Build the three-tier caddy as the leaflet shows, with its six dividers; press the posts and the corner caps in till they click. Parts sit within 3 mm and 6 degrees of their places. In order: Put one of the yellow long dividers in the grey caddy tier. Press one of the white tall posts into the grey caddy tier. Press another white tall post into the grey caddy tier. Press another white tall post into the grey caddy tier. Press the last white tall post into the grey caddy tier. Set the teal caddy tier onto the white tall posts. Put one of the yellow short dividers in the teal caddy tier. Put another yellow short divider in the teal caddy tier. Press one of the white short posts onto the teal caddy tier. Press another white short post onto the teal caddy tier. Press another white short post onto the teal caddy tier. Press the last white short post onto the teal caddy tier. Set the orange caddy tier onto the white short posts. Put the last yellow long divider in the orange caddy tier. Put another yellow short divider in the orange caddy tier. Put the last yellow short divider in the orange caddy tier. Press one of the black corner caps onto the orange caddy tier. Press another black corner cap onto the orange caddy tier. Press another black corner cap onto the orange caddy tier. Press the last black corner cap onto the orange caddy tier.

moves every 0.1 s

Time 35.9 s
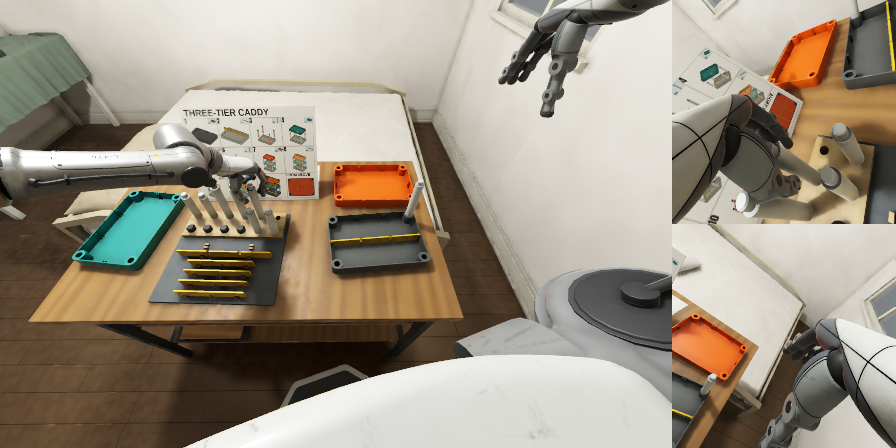C552 R581545358500600500501500600104t509490633i525612635m506613635r489613631e639504267 L440625375500600500429500430034t514475634i525424635m506424635r489456571e374543291 E483552

L500503499
hold
hold
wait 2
L499498499
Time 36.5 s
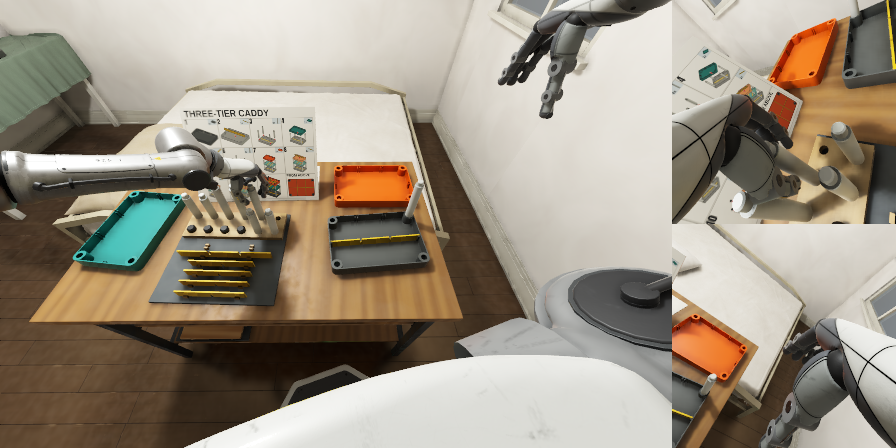C552 R581545358500600500501500600104t509490633i525612635m506613635r489613631e639504267 L440626375500600500429500430034t514475634i525424635m506424635r489456571e374544291 E483552

L500498499
hold
hold
hold
Lt502485500i501508500m500508501
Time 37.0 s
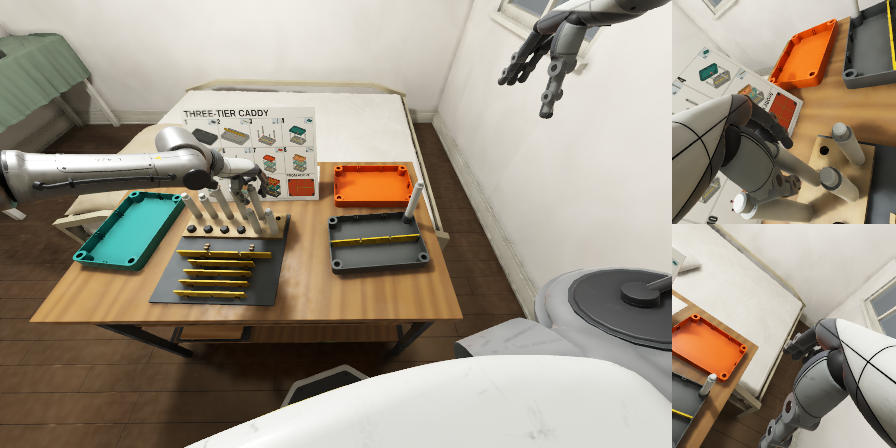C552 R581545358500600500501500600104t509490633i525612635m506613635r489613631e639504267 L440626376500600500429500430033t514474634i525424635m506425635r489456571e374543292 E483552

Lt503480499i501510500m500512498
Lt504480498i500510499m500512497
Lt503482497i499511498m500514495
Lt505473492i498513497m500515494
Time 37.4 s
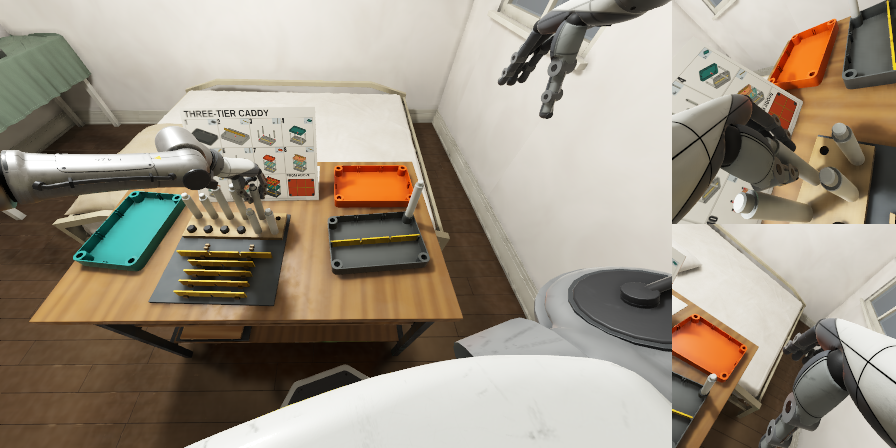C552 R581545358500600500501500600104t509490633i525612635m506613635r489613631e639504267 L440626376500600500429500430015t516464636i527432636m507433635r489456571e374543292 E483552

Lt506469489m499514493
Lt506468488
Lt507467487
Lt507467487
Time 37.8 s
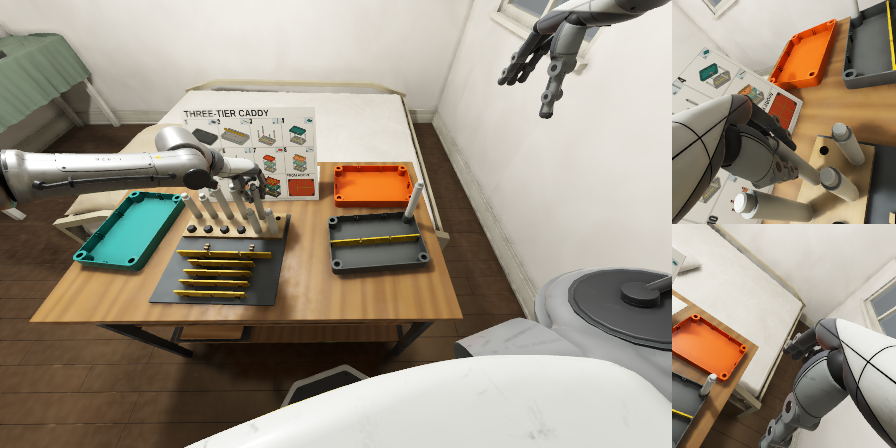C552 R581545358500600500501500600104t509490633i525612635m506613635r489613631e639504267 L440625376500600500429500430014t516462636i527431636m506432635r489456571e374543292 E483552

hold
hold
L499489499
L501478498
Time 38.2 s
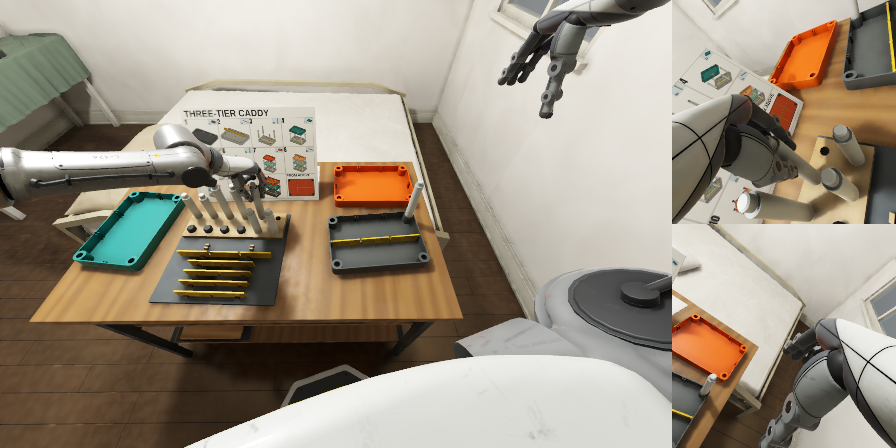C552 R581545358500600500501500600104t509490633i525612635m506613635r489613631e639504267 L440623376500600500429500430014t517461636i527430637m506431636r489456571e374543291 E483552

L509467496
L520466492500501500500
L535476488500503500500
L547489484499504500500e516493514
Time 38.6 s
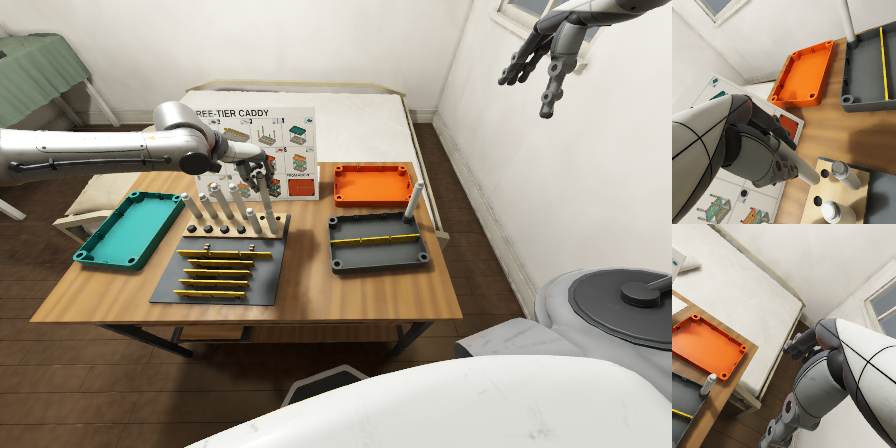C552 R581545358500600500501500600104t509490633i525612635m506613635r489613631e639504267 L451612372500600500427500431014t517461636i527430637m506431635r489456571e375536292 E483552

L552498482499504500500
L553500482500504500500
L553501481500504500500
R499498498500500500500 L553501481500504500500
